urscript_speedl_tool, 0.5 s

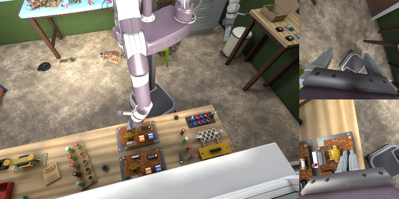R -122 806 303, -41 91 -9, -23 0 97, 8. L 547 680 933, 13 95 -27, -45 -18 -87, 94. Base. Camera 852, -1 86 51, 100 1 0

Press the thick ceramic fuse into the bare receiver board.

speedl(in_tool([-0.010, 0.001, 0.019, 0.00, 0.00, 0.00]), a=5) # right
rq_move(255) # right
speedl(in_tool([-0.001, -0.001, -0.001, 0.00, 0.00, 0.00]), a=5) # left
rq_move(0) # left
set_base([0.000, 0.000, 0.000])
